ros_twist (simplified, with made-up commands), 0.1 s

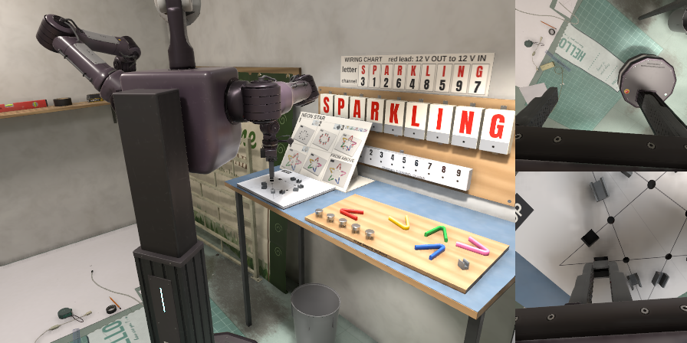R 554 -54 50, 0 0 -100, -92 -40 0, 19. L 327 463 331, 0 0 -100, 0 -100 0, 110. Base. Camera -777 -601 571, 86 40 -33, 40 -91 -5

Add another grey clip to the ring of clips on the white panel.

right_twist: {linear: {x: -0.002, y: -0.002, z: -0.035}, angular: {x: 0.00, y: 0.00, z: 0.00}}
right_gripper: {position: 0.000}
left_twist: {linear: {x: 0.000, y: 0.000, z: 0.000}, angular: {x: 0.00, y: 0.00, z: 0.00}}
left_gripper: {position: 0.110}
cmd_vel: {linear: {x: 0.000, y: 0.000}, angular: {z: 0.00}}
